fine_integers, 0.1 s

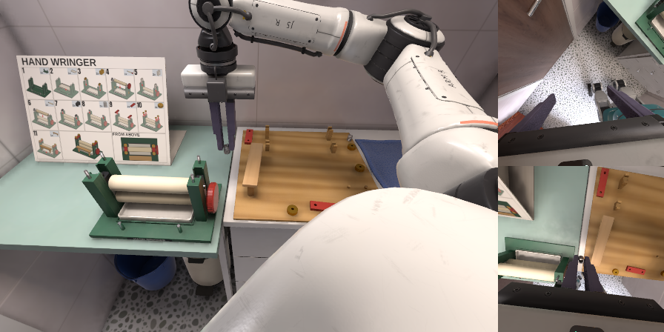R 443 -332 1030, -1 -1 -100, -77 -63 1, 14. L 335 286 1177, 0 0 -100, 0 -100 0, 128. Base. Head -48 42. Camera 126 -62 1334, 50 -55 -67, -74 -67 0
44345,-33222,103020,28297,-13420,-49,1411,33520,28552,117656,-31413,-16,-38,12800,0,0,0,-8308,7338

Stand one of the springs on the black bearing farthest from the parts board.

47306,-28619,103820,28363,-13427,29,593,33528,28560,117648,-31428,-15,-29,12800,0,0,0,-8302,7338
